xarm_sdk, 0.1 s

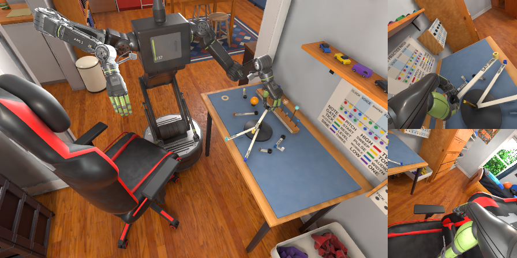R 381 -290 988, 0 0 -100, 100 0 0, 96, tips 15 -12 123, 21 106 124, 4 106 125, -13 107 122, -28 104 102. L 562 371 886, 2 -2 -100, -96 -29 -1, 15, tips 15 -32 124, 23 -61 125, 5 -62 125, -10 -43 56, -22 -42 51. Base. Camera 1154 -287 1604, -62 26 -74, 39 92 -1
right.set_servo_cartesian([381.1, -289.9, 988.1, 180.0, -0.1, 90.0])
right.set_gripper_position(850)
right.move_thumb(14.9, -12.1, 123.1)
right.move_index(21.1, 105.7, 124.2)
right.move_middle(3.9, 106.3, 125.3)
right.move_ring(-12.5, 106.7, 121.6)
right.move_little(-28.1, 104.4, 102.2)
left.set_servo_cartesian([561.8, 370.9, 886.3, -179.5, -1.6, -73.3])
left.set_gripper_position(133)
left.move_thumb(14.8, -31.7, 124.1)
left.move_index(23.3, -61.5, 125.2)
left.move_middle(5.4, -62.0, 125.2)
left.move_ring(-10.1, -43.1, 55.9)
left.move_little(-21.9, -41.9, 50.7)
base.move(0.0, 0.0, 0.0)

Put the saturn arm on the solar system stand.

right.move_thumb(14.9, -12.0, 123.1)
left.set_servo_cartesian([561.3, 366.6, 883.2, -179.2, -2.9, -73.3])
left.set_gripper_position(3)
left.move_thumb(16.9, -53.2, 116.6)
left.move_index(21.7, -51.2, 121.5)
left.move_middle(5.4, -51.1, 120.7)
left.move_ring(-10.0, -42.6, 55.9)
left.move_little(-21.5, -41.7, 50.9)
